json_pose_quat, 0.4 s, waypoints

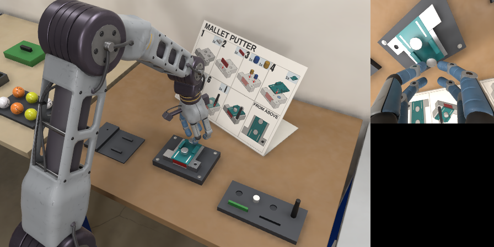R 826 -58 78, 12 -8 -99, 54 84 0, 20, tips 18 -18 147, 18 18 146, -18 18 146, -18 -19 146. Base. Camera 108 -421 842, 65 36 -67, 48 -88 -1
{"arm": {"position": [0.826, -0.058, 0.078], "rotation": [0.070, 0.283, 0.956, -0.019], "gripper": 0.020, "thumb": [0.018, -0.018, 0.147], "index": [0.018, 0.018, 0.146], "middle": [-0.018, 0.018, 0.146], "ring": [-0.018, -0.019, 0.146]}, "base": [0.000, 0.000, 0.000]}

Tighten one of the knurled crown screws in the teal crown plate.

{"arm": {"position": [0.828, -0.045, 0.078], "rotation": [0.071, -0.129, 0.989, 0.009], "gripper": 0.021, "ring": [-0.018, -0.019, 0.147]}}
